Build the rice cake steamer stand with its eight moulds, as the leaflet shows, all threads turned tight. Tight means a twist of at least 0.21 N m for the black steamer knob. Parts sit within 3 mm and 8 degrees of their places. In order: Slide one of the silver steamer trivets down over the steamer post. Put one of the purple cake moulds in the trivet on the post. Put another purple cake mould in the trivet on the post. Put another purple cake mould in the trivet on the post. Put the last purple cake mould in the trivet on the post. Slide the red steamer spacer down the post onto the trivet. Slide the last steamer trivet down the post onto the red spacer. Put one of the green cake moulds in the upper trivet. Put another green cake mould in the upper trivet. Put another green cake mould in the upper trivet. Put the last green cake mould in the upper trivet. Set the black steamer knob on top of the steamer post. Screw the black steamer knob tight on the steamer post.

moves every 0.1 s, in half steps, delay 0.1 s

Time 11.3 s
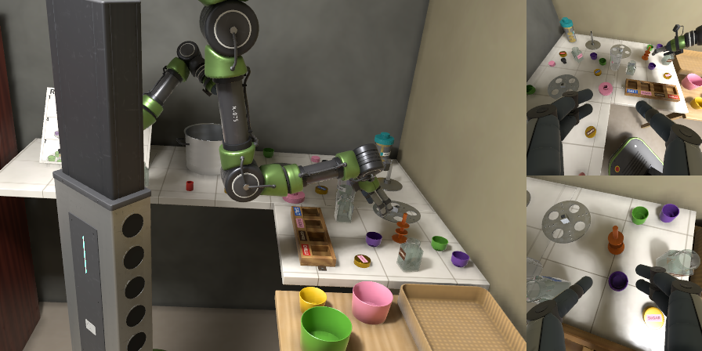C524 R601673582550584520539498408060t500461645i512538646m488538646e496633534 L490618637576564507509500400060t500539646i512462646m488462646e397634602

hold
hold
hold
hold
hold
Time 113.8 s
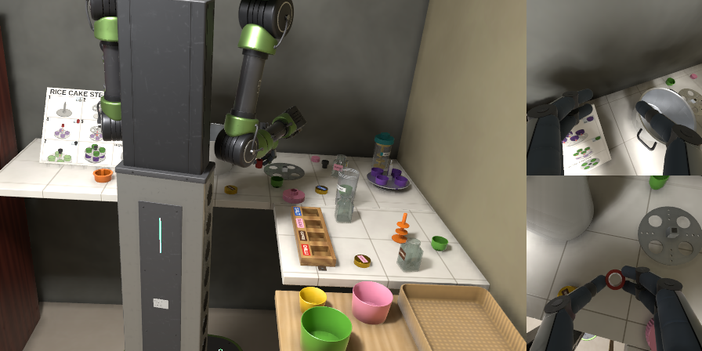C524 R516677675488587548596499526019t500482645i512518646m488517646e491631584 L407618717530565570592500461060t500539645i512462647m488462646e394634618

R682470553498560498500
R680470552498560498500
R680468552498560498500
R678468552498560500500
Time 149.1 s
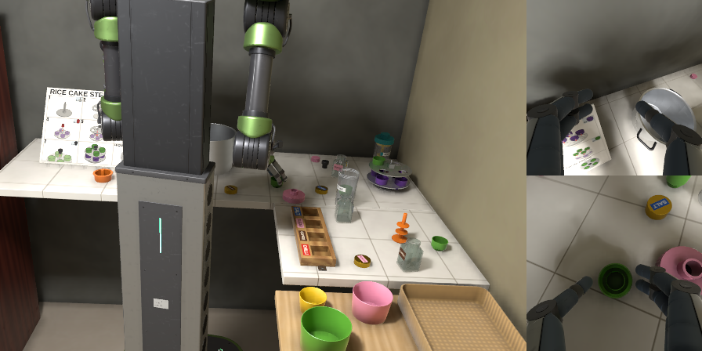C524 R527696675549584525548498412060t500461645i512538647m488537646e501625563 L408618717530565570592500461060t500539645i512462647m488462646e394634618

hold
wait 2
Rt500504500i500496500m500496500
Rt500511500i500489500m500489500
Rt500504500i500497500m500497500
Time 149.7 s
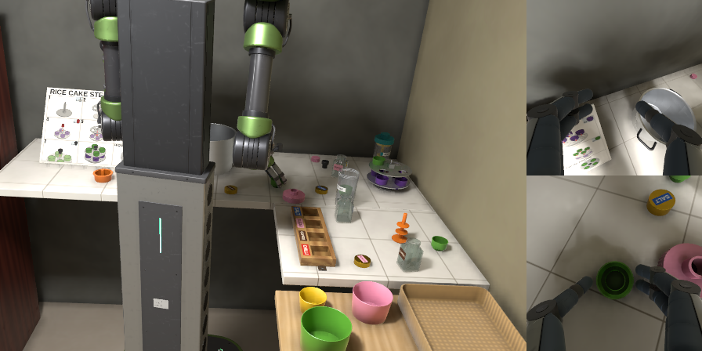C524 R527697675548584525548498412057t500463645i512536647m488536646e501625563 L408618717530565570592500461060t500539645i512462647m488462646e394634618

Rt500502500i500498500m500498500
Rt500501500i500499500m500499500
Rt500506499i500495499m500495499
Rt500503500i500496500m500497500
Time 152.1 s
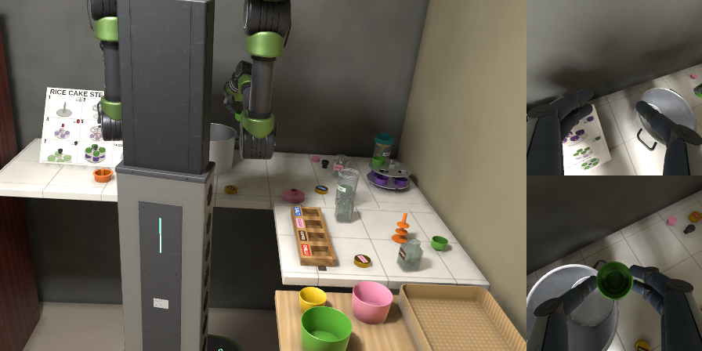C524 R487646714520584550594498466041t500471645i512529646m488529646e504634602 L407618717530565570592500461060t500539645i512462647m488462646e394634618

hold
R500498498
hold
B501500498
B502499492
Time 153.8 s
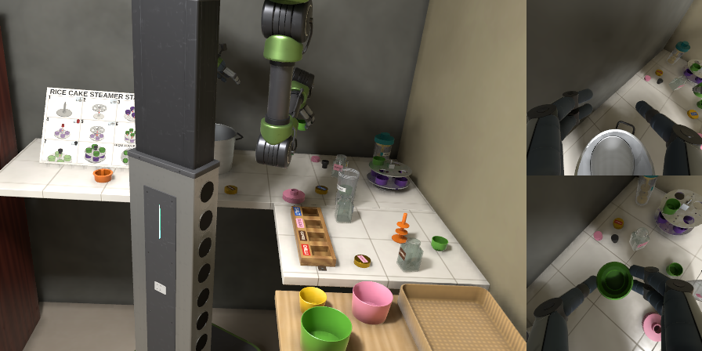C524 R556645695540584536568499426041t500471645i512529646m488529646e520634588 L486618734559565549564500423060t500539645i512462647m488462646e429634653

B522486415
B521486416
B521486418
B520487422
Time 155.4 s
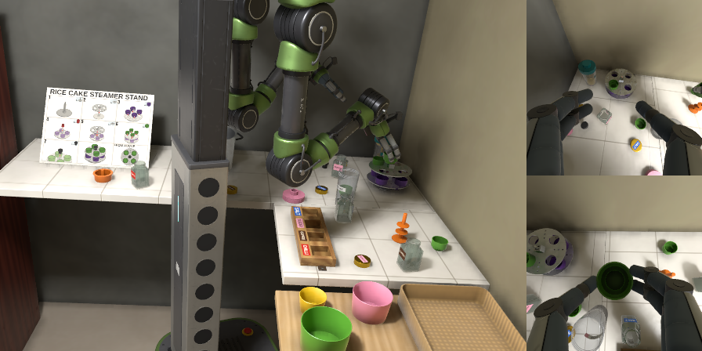C524 R617645632553584507515499401041t500471645i512529646m488529646e527634563 L581618703576565508510500400060t500539645i512462647m488462646e488634667

hold
hold
hold
R505508518500492500500
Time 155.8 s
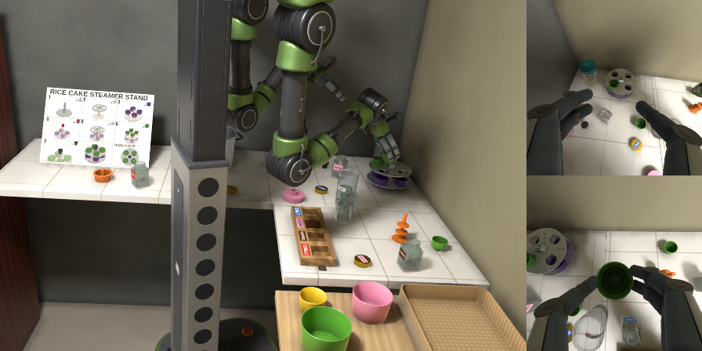C524 R617646632553584507515499401041t500471645i512529646m488529646e527634563 L581618703576565508510500400060t500539645i512462647m488462646e488634667

R508516542500484500500
R515526568500474500500
R520534588500468500500
R527542610501460498500
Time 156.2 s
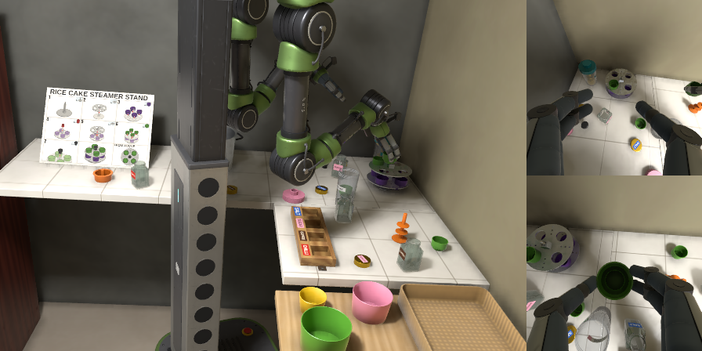C524 R619649640552584513526498404041t500471645i512529646m488529646e532634567 L581618703576565508510500400060t500539645i512462647m488462646e488634667

R532548625501454498500
R536552637501450498500
R535554642500448500500
R534552636502448501500
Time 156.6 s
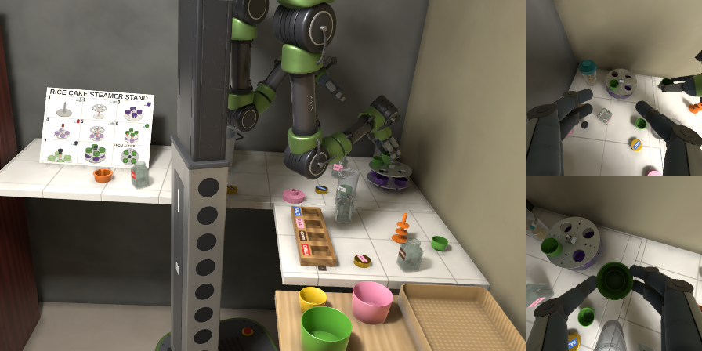C524 R625657662548584525550498413041t500471645i512529646m488529646e543631577 L581618703576565508510500400060t500539645i512462647m488462646e488634667

R531550629502452501500
R528542613503458499500
R523536595501464498500
R516532569501472498500
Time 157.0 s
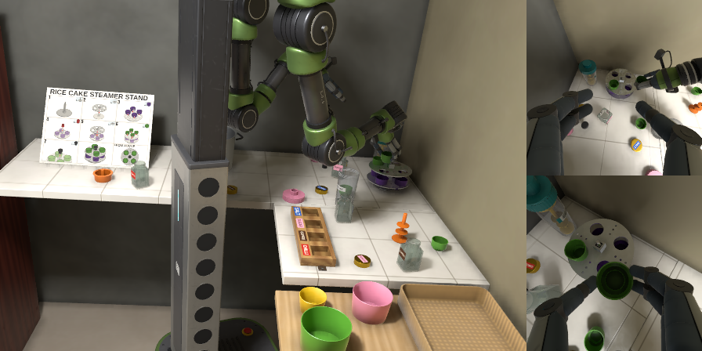C524 R630665681540584536569498428041t500471645i512529646m488529646e556625590 L581618703576565508510500400060t500539645i512462647m488462646e488634667

R509530544500482500500
R504522522502490501500
hold
hold
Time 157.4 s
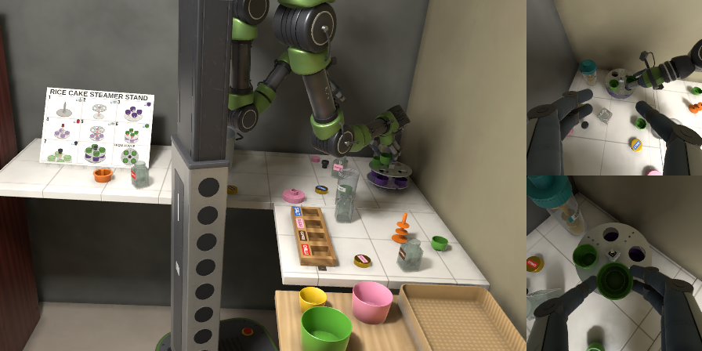C524 R631669687537584540575498434041t500471645i512529646m488529646e560622594 L581618703576565508510500400060t500539645i512462647m488462646e488634667

hold
hold
R499512497496500502500
R501524498495500504500
R500536500
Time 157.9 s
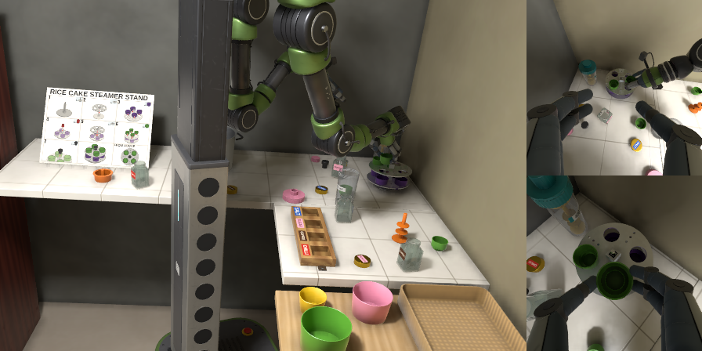C524 R631670687536584539575498434041t500471645i512529646m488529646e561622595 L581618703576565508510500400060t500539645i512462647m488462646e488634667

R498540499
R498530499
hold
hold
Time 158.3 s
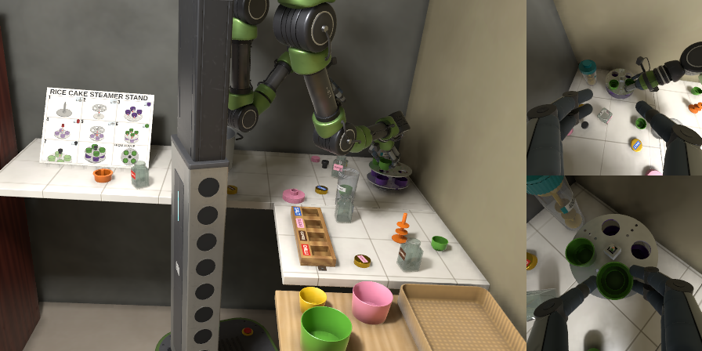C524 R631676687535585538575498434041t500471645i512529646m488529646e562621595 L581618703576565508510500400060t500539645i512462647m488462646e488634667

hold
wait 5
R498496496i500492499m500491498
hold
hold
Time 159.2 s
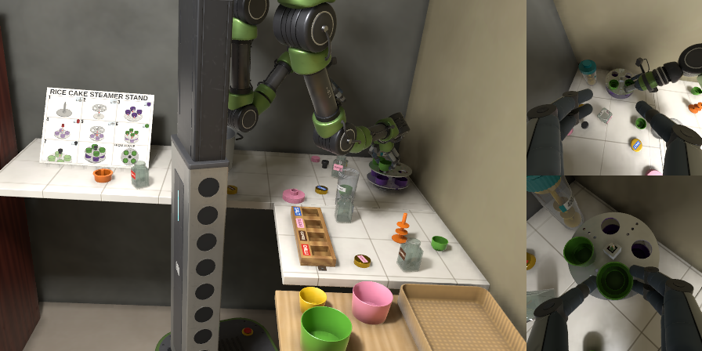C524 R631676687535585538575498434041t500471645i512529647m488529646e562621595 L581618703576565508510500400060t500539645i512462647m488462646e488634667

hold
R498500496498498499500
R496502495
R496504495
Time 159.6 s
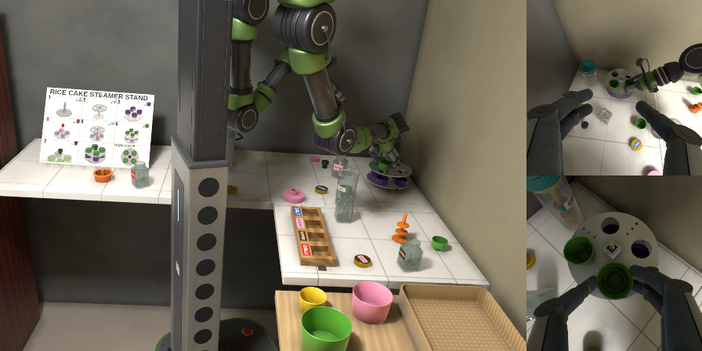C524 R631676687535586538575498434041t500471645i512529647m488529646e562621595 L581618703576565508510500400060t500539645i512462647m488462646e488634667

R498506496
R498508496
R499510497
R499510497
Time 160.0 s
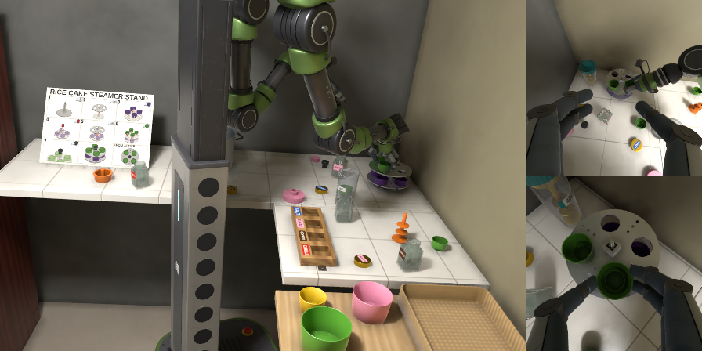C524 R631678687535586538576498434041t500471645i512529647m488529646e561621595 L581618703576565508510500400060t500539645i512462647m488462646e488634667

R498510496
hold
hold
hold
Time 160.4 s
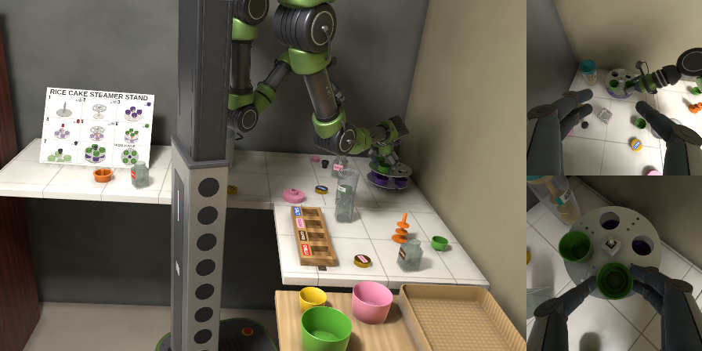C524 R631679687536586538576498435041t500471645i512529647m488529646e561621595 L581618703576565508510500400060t500539645i512462647m488462646e488634667

hold
R498498499t500505499i500496499m500496499
Rt500499500i500499500m500499500
Rt500498500i500502500m500502500
R498496499t500498500i500503500m500503500
R498482499t500497500i500504500m500504500
R499464497t500495500i500505500m500505500
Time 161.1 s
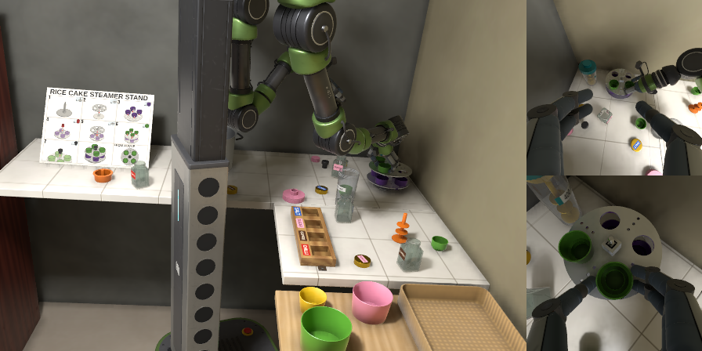C524 R631679687536586538576498434047t500468645i512532647m488531647e561621595 L581618703576565508510500400060t500539645i512462647m488462646e488634667

R498444496t500496500
R498436496
R498448496i500501500
hold
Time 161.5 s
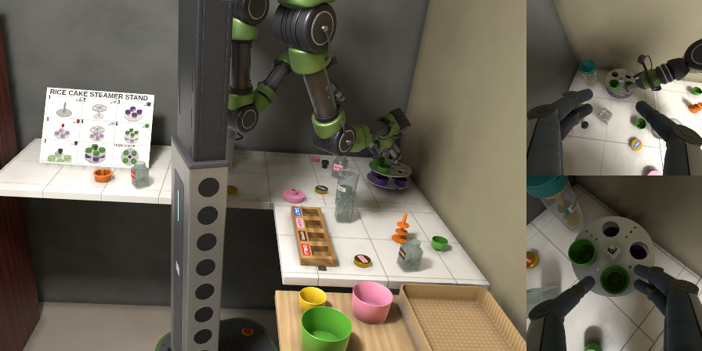C524 R631670687536585538575498434054t500464645i512536647m488535646e561622595 L581618703576565508510500400060t500539645i512462647m488462646e488634667

R498486499
hold
hold
hold
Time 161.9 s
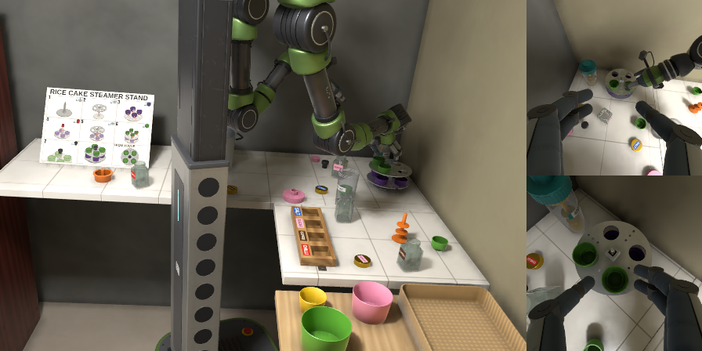C524 R631669687535586538576498434054t500464645i512536647m488535646e561621595 L581618703576565508510500400060t500539645i512462647m488462646e488634667

R491484477503500499500 L502512487498492506500
R483468457504500498500 L504528476498482513500
R475448430508498496500 L510548461498470521500
R468432411510498492500 L512562450497460527500
R463416391514496490500 L517574439493450532500
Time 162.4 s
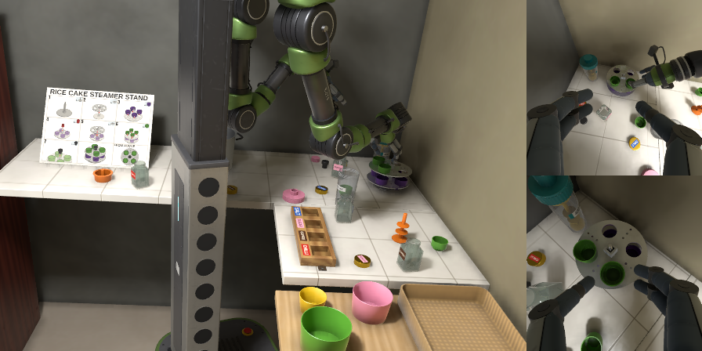C524 R628664681536584540576498435054t500464645i512536647m488535646e556626588 L582623700570570514520500402060t500539645i512462647m488462646e484634664

R456406376514496490500 L520586434488444535500
R452398367515496488500 L524594429483440537500
R452394364515496488500 L526600429480438537500
R450394363515496488500 L526602429477436535500
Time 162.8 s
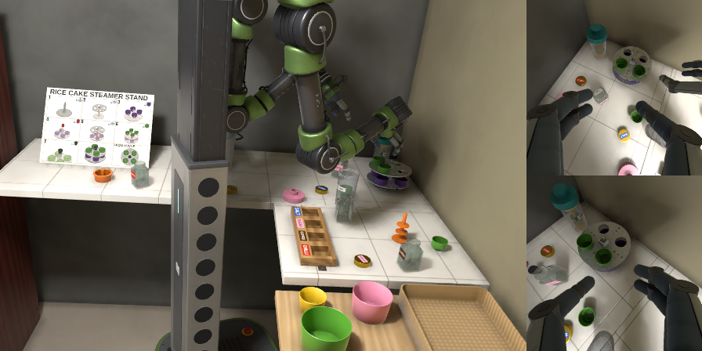C524 R622649662540578547577499436054t500464645i512536647m488535646e544631575 L585637690548583527548501413060t500539645i512462647m488462646e480634663

R452394364515496488500 L526604429475434534500
R451398368515496488500 L524604429470434530500
R454402375514496490500 L522602431467434528500
R458412390513498492500 L522596435467438524500
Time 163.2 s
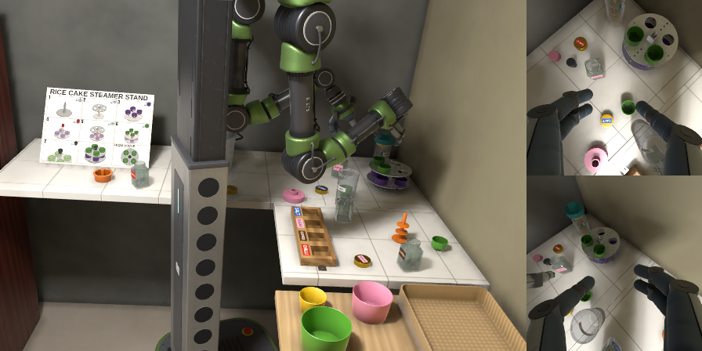C524 R615632641544571555578499438054t500464645i512536647m488535646e534634566 L589654679521594527576502435060t500539645i512462647m488462646e485634665

R464424406512498493500 L521592440467442521500
R471442425509498494500 L516586451471452514500
R479456442506498494500 L511580462476462510500
R486472464 L507570476484476506500
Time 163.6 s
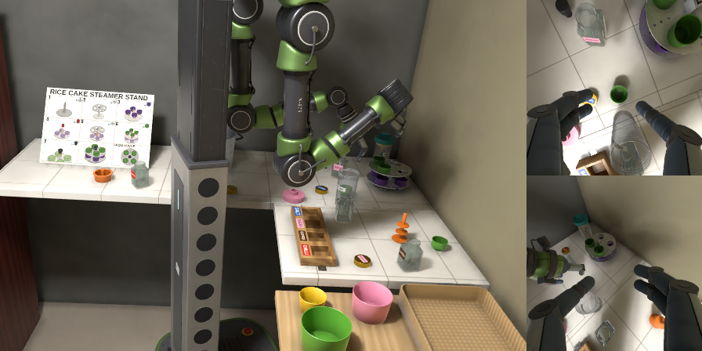C524 R609621626546566560579500439054t500464645i512536647m488535646e529634563 L592669670504599514592502461060t500539645i512462647m488462646e490634666

L502556487
L499536494
hold
hold
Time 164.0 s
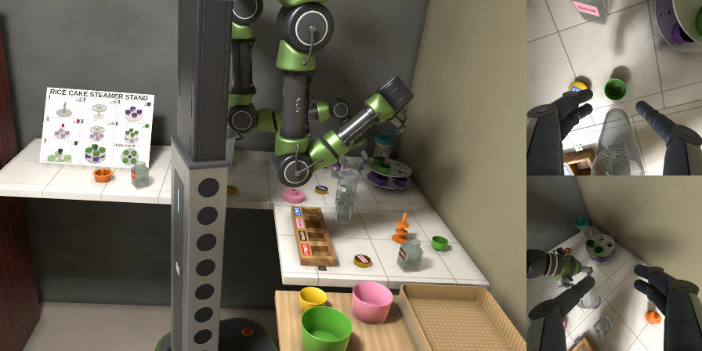C524 R608618623546565560579500439054t500464645i512536647m488535646e529634563 L593678667500600509595503468060t500539645i512462647m488462646e490634666

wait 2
L498500499
hold
R497500501
hold
R496500502
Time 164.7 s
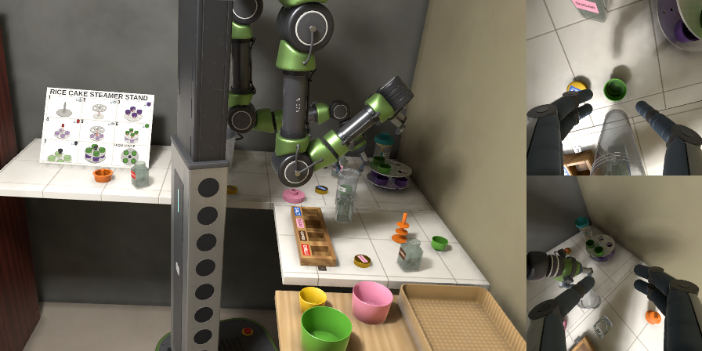C524 R608618623546565560579500439054t500464645i512536647m488535646e529634563 L593678667501600509595502468060t500539645i512462647m488462646e490634666

hold
hold
hold
L497522501
L499546502
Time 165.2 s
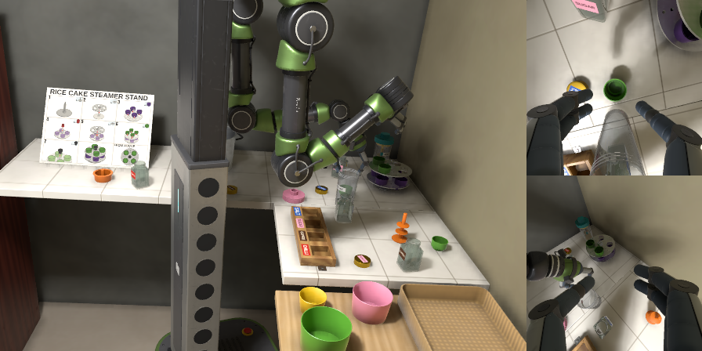C524 R608618623546565560579500439054t500464645i512536647m488535646e529634563 L593679667501600509595502468060t500539645i512462647m488462646e490634666

L499572502
L500580500
L500576500
L498562499
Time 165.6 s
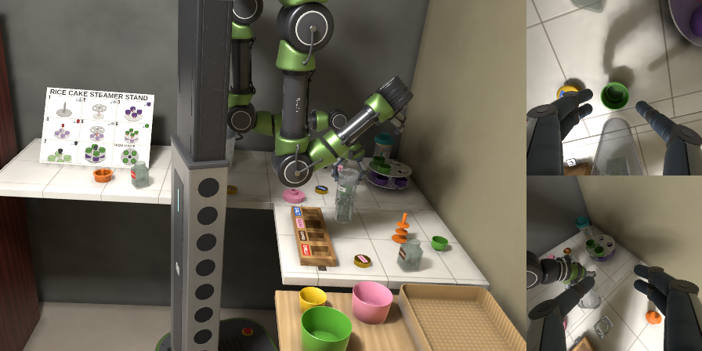C524 R608618623546565560579500439054t500464645i512536647m488535646e529634563 L593690667500600509595503468060t500539645i512462647m488462646e489634666

L498540499
hold
hold
hold
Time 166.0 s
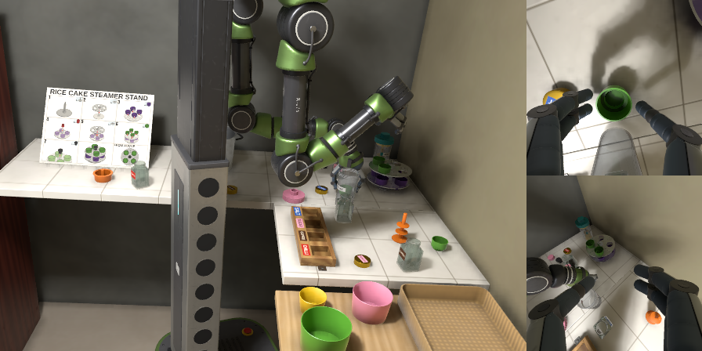C524 R608618623546565560579500439054t500464645i512536647m488535646e529634563 L593696667501600509595502468060t500539645i512462647m488462646e490634666

hold
Lt500496500i500504500m500504500
Lt500489500i500511500m500511500
Lt500497500i500503500m500503500
Lt500498500i500502500m500502500
Lt500496500i500505500m500505500
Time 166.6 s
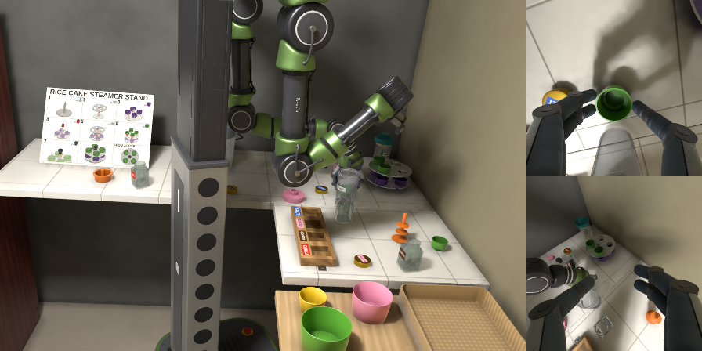C524 R608618623546565560579500439054t500464645i512536647m488535646e529634563 L593696667501600509595502468048t500533645i512468647m488468647e490634666

Lt500496500i500505500m500505500
Lt500495500i500505500m500505500
L497494501t500498500i500501500m500501500
L499474502t500494499i500504499m500504499
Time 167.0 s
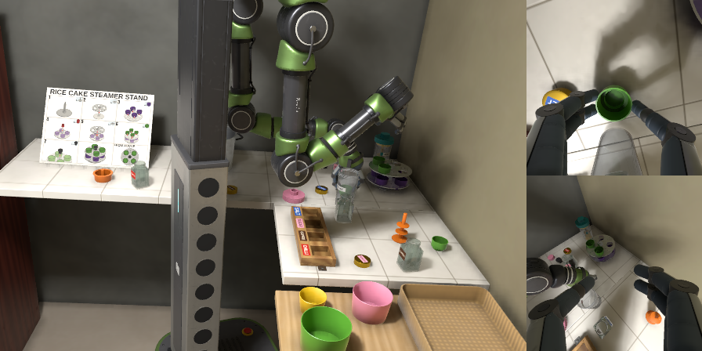C524 R608618623546565560579500439054t500464645i512536647m488535646e529634563 L593696667501600509595502468043t500531645i512471647m488471647e490634666

L503448502t500490497i500507498m500508498
L519418508t500489497i500508498
L539398517502504501500t500489497i500509498m500509498
L565382529501506503500t500490498
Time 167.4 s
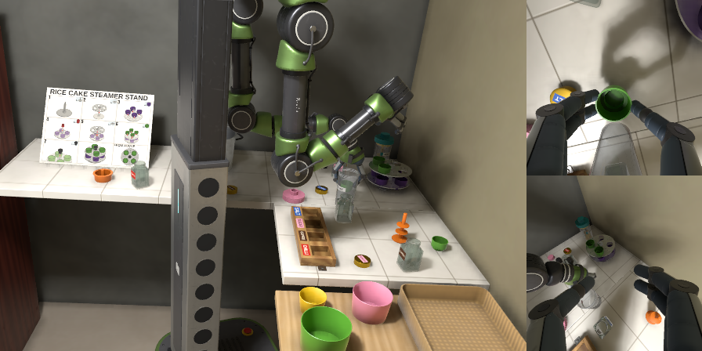C524 R608618623546565560579500439054t500464645i512536647m488535646e529634563 L594687668501600509595502468041t500529645i512472647m488471647e492634666

L586378541501510503500m500510498
L607388555501512503500
L625404569502516504500
L634422580501518503500
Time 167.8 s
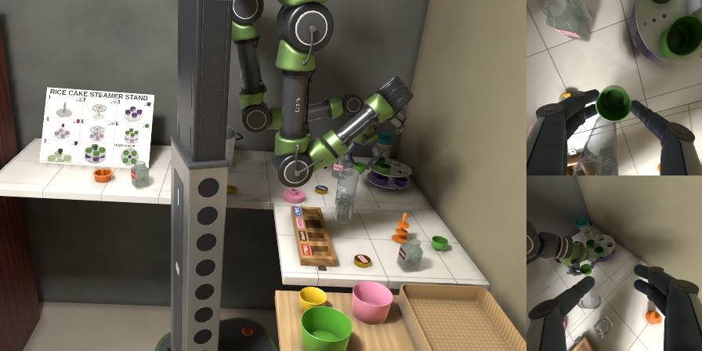C524 R608618623546565560579500439054t500464645i512536647m488535646e529634563 L608670675500600509593504463041t500529645i512472646m488471646e511631668

L639434591501518503500
L636448603500518500500
L631464610499518497500
L617498610499518494500
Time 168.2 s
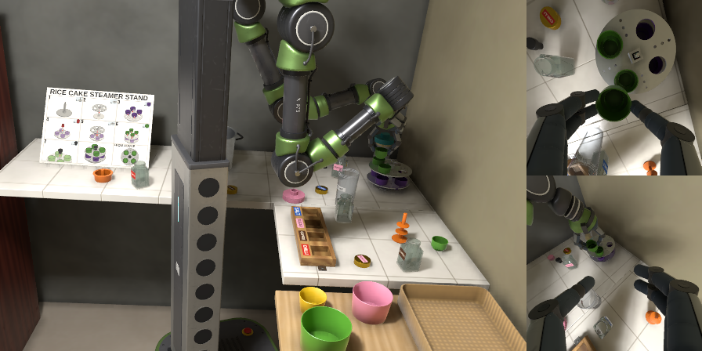C524 R608618623546565560579500439054t500464645i512536647m488535646e529634563 L630660689499600510589505454041t500529645i512472646m488471646e535620676

L599532603499516494500
L574564583499512494500
L552578562499510494500
L528576538
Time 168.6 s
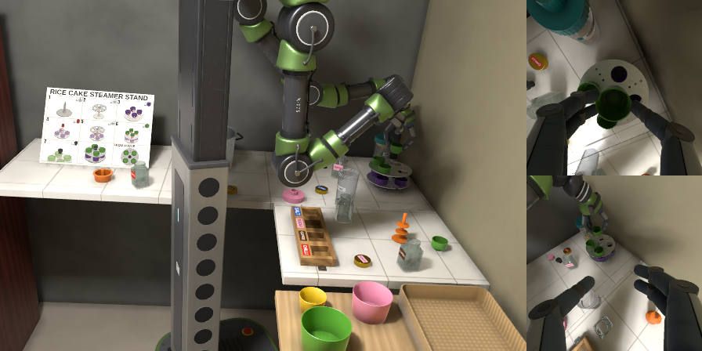C524 R608618623546565560579500439054t500464645i512536647m488535646e529634563 L647665705501600508584503446041t500529645i512472646m488472646e549608685

L512564518
L501542506
hold
L497508498
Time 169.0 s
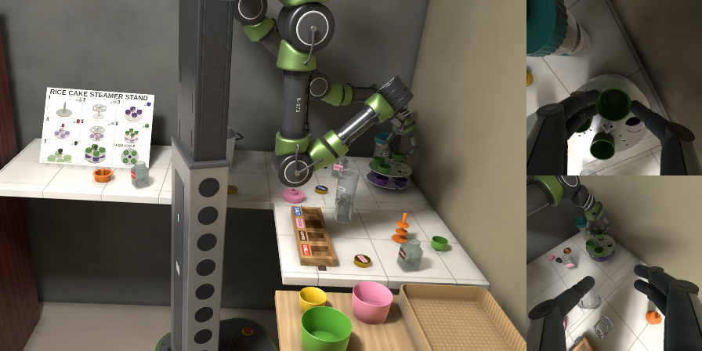C524 R608618623546565560579500439054t500464645i512536647m488535646e529634563 L649674708503600508583502445041t500529645i512472646m488472646e552604687

hold
hold
hold
hold
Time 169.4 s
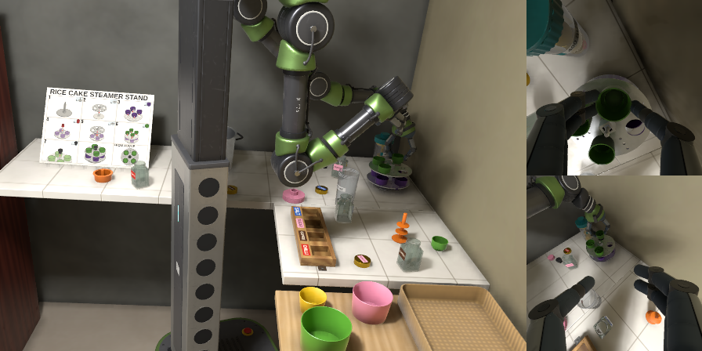C524 R608618623546565560579500439054t500464645i512536647m488535646e529634563 L649675708503600508583502445041t500529645i512472646m488472646e551604687

L497498498501500503500
L498500496
L498504496
L499510497
L497512498
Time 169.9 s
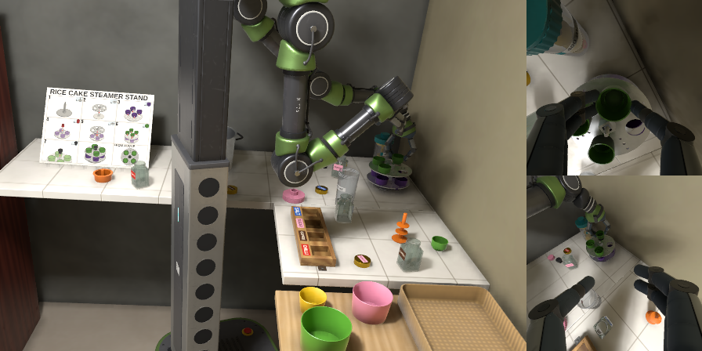C524 R608618623546565560579500439054t500464645i512536647m488535646e529634563 L649676708502600508583503445041t500529645i512472646m488472646e552603687

L497514501
L496512499
L496512499
hold
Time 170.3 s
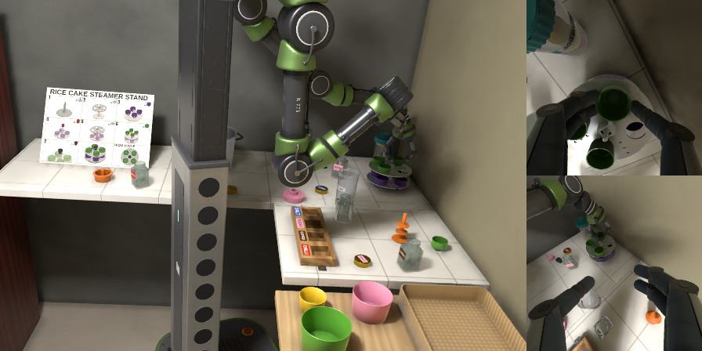C524 R608618623546565560579500439054t500464645i512536647m488535646e529634563 L649678708502600508583503445041t500529645i512472646m488472646e553603687

L497504498
hold
hold
hold
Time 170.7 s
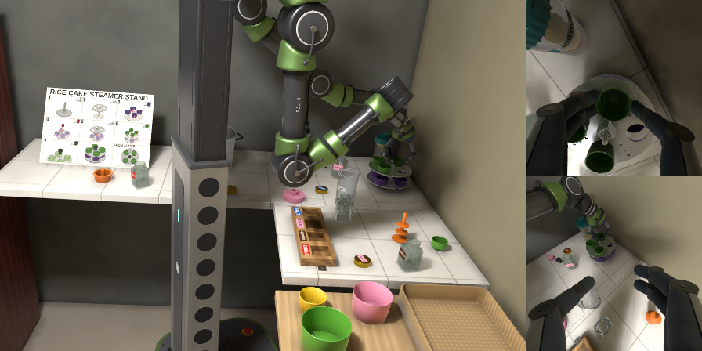C524 R608618623546565560579500439054t500464645i512536647m488535646e529634563 L649679707502600508583503445040t500529645i512472646m488472646e553603687

Lt500492499i500506499m500507499
Lt500497500i500502500m500502500
Lt500501500i500499500m500499500
L497496501t500502500i500498500m500498500
L497482501t500503500i500497500m500497500
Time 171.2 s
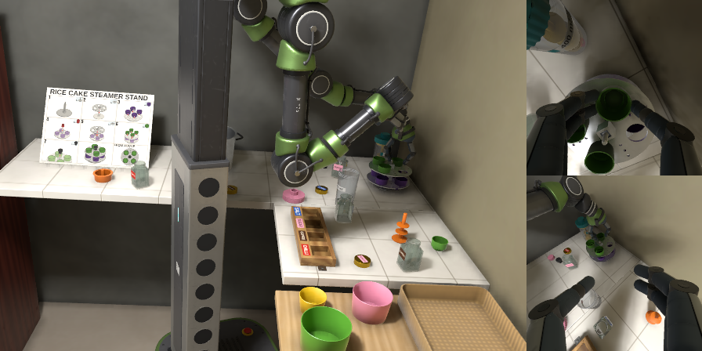C524 R608618623546565560579500439054t500464645i512536647m488535646e529634563 L649679707502600508583503445043t500531645i512471647m488470647e553603687

L497464501t500504500i500496500m500496500
L496444499t500505500i500495500m500495500
L496434499
L496448499
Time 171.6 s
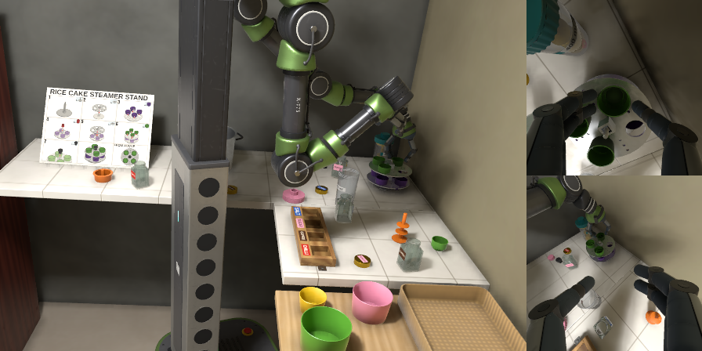C524 R608618623546565560579500439054t500464645i512536647m488535646e529634563 L649674708502600508583503445052t500535645i512466647m488466647e551605686

Lm500499500
hold
L498494499
hold
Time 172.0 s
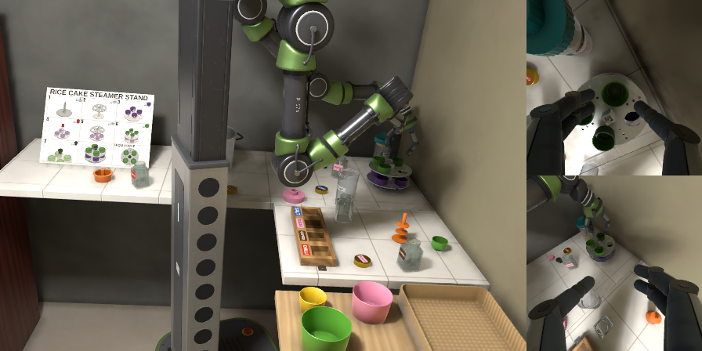C524 R608618623546565560579500439054t500464645i512536647m488535646e529634563 L649669708502600508583503445055t500536645i512465647m488465647e551605686

hold
R512516486499504502500t500497500i500503500m500503500 L476482496505508496500
R527534470496508502500 L453466495511516491500
R548558453494512506500i500502500 L423448492517528485500
